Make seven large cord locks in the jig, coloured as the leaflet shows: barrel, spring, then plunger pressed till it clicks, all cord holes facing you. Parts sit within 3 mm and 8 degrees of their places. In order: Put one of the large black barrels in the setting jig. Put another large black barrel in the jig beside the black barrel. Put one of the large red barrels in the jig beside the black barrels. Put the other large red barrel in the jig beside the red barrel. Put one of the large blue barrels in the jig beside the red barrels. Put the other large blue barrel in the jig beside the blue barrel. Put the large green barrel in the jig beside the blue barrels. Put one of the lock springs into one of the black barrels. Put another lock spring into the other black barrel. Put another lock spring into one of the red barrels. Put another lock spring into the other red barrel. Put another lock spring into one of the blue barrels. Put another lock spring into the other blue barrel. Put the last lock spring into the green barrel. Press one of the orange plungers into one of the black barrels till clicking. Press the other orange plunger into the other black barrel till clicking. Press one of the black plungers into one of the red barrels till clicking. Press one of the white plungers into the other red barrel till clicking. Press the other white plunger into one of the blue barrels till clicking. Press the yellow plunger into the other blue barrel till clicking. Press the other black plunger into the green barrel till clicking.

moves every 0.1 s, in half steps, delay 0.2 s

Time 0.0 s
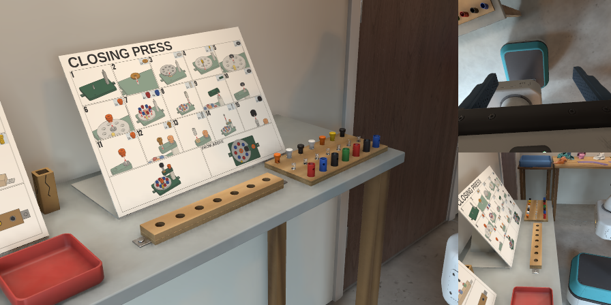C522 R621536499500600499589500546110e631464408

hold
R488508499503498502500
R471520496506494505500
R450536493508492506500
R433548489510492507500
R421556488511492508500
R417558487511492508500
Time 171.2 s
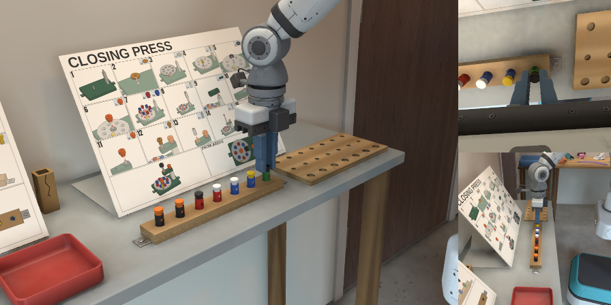C522 R512596467500600500578500562014e579481438

R500492500
hold
hold
hold
R500504500
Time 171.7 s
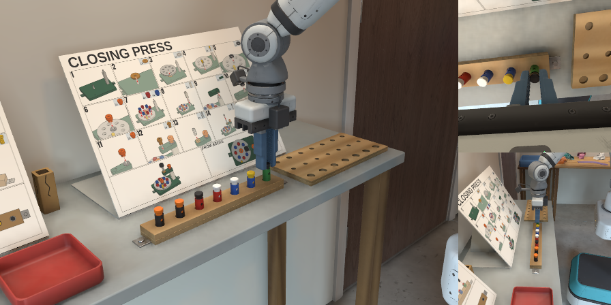C522 R513595468500600500578500562013e580480437

R500508500500500500510
R500508500
hold
hold
hold
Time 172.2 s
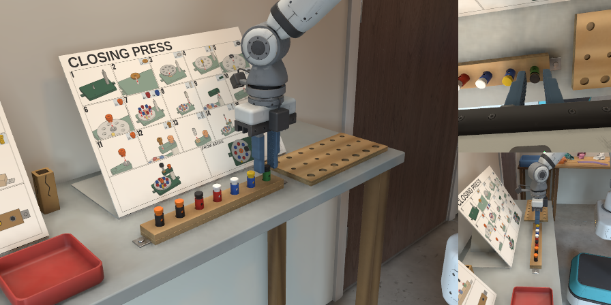C522 R513596468500600500578500562024e579481438

hold
R500478500502500501500
R498454496503500502540
R490440480511500508540
R477440460518498516540
R467450437523498520540
R463462427523498520500
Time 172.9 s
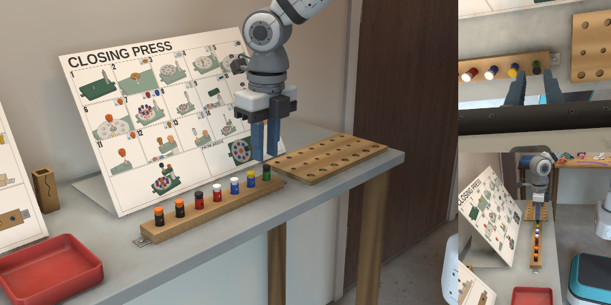C522 R512588466497600504578500562030e584477434

R465474436524498518500
R475482454521498516500
R486492475512498511500
R495498494
hold
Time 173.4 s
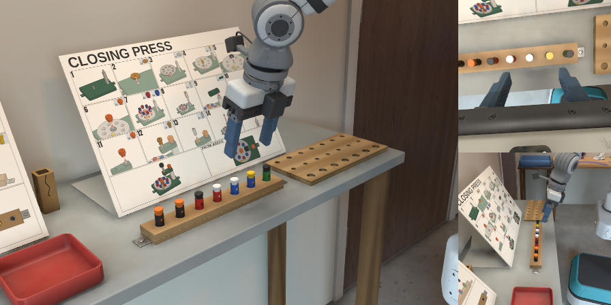C522 R503579450480595525577499564070e591472422

hold
hold
hold
hold
hold
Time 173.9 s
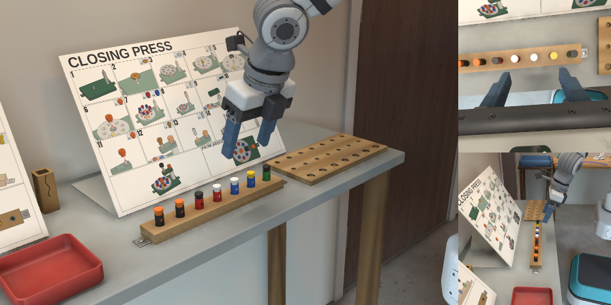C522 R502578449478594526577500564070e591472421

hold
hold
hold
hold
hold
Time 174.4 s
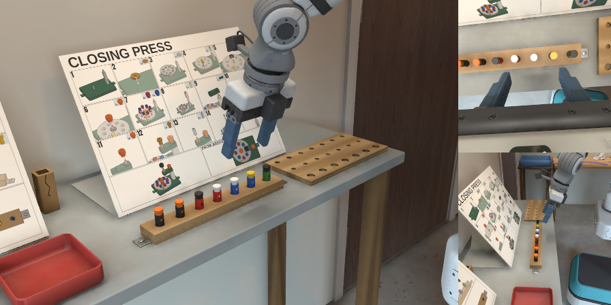C522 R502578449478594526577500564070e591472421

done
